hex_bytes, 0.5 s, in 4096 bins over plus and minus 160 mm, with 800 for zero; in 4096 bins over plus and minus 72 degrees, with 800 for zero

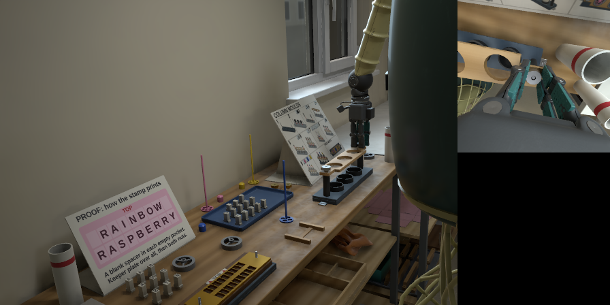R 456 433 1531, 0 100 1, 67 -1 74, 25. Camera 558, -2 27 96, 100 8 0

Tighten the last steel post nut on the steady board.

7FC8048057FF80076CA52
